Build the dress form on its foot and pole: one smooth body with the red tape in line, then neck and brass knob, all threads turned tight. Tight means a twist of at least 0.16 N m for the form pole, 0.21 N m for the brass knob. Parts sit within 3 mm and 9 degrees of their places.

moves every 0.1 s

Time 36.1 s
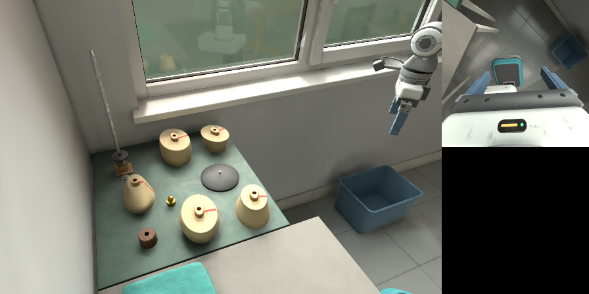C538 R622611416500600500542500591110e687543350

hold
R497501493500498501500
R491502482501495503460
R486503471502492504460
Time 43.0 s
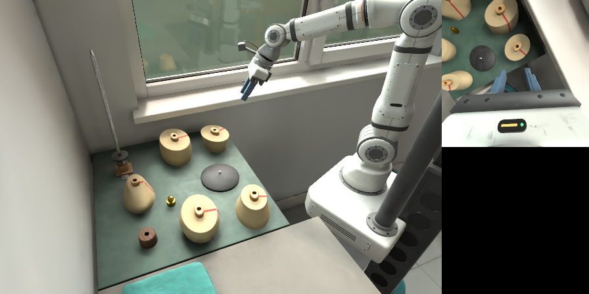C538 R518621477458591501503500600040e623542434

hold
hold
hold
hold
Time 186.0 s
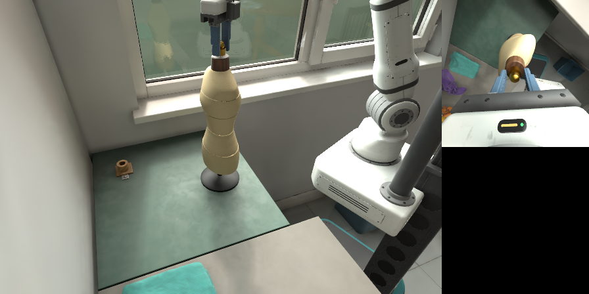C538 R498566432501600499543500590038e591515432

R500500500500444500500
R500500499500444500500
R500500500500444500500
R500500500500444500500
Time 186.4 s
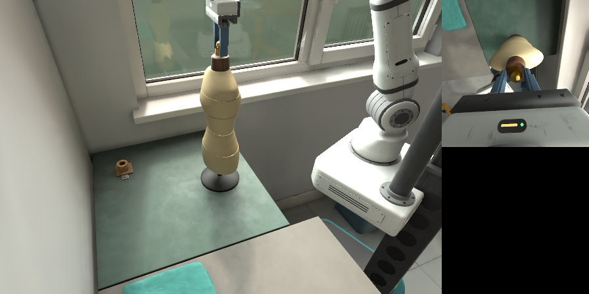C538 R498566432501600500462501592038e590515432

R500499500500444500500
R500500500500444500500
R500500500500444500500
R501500500500444500500
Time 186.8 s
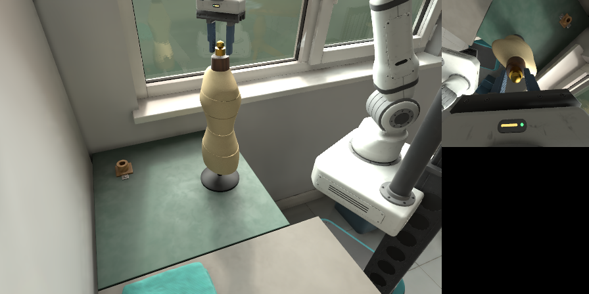C538 R498566432501600500410501544038e590515432

R500499500500444500500
R500499500500444500500
R500500500499444500500
R500500500499444500500
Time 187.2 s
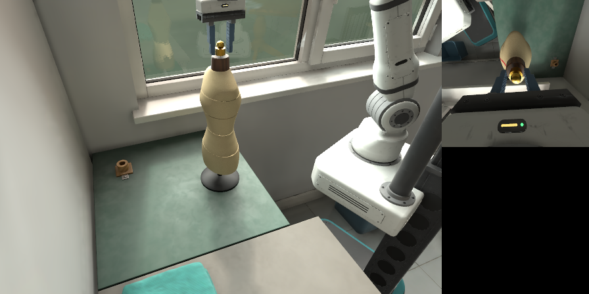C538 R498566432501600500407501463038e590515432

R500500500500448501500
R500500500500466501500
R501500500500485500500
hold
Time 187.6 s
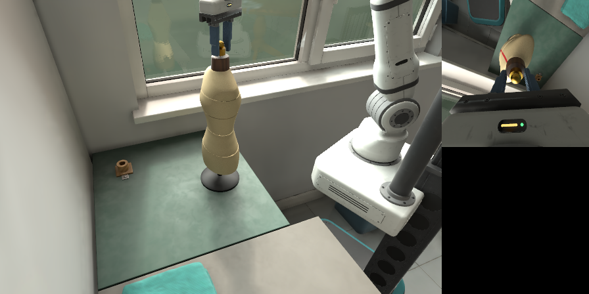C538 R498566432501600500439500421038e591515432

hold
R500499500500500500463
hold
hold
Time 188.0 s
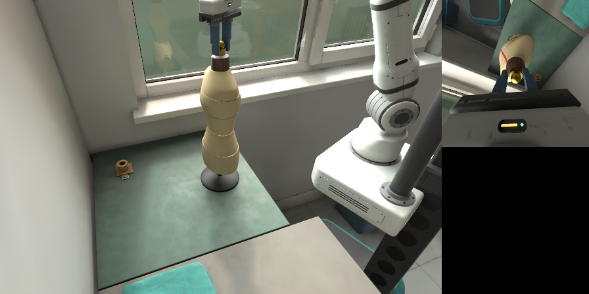C538 R498566432501600500439500421029e591515432

hold
hold
hold
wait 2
R501500500500523500500
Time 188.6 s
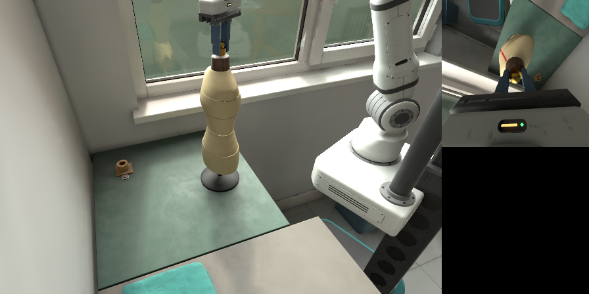C538 R498566432501600500439500421026e591515432

R501500500500546500500
R501500501500556500500
R501500501500556500500
R501500501500556500500
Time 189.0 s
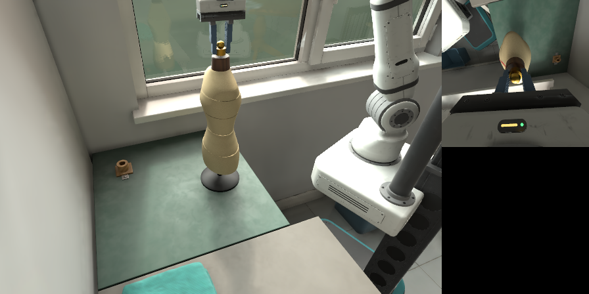C538 R498566432500600500401500483026e591515432

R501500501500557499500
R501500500500557499500
R501500500500557499500
R501500501500557499500
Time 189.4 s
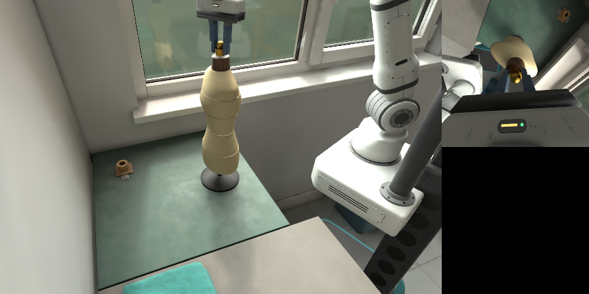C538 R498566432500600500421500561026e591515432

R502500501500557499500
R502500500500556499500
R502500500500556499500
R501500500500557499500
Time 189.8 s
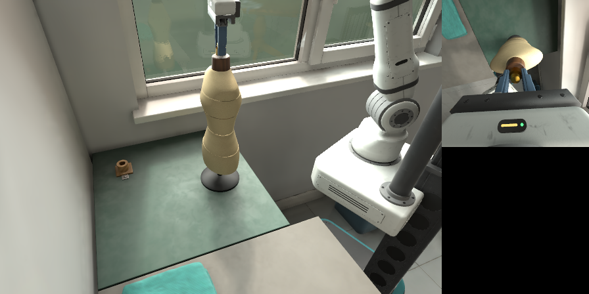C538 R498566432500600500492500600026e591515432

R502500500500557499500
R502500500500557499500
R502500499500557499500
R501500499500556499500
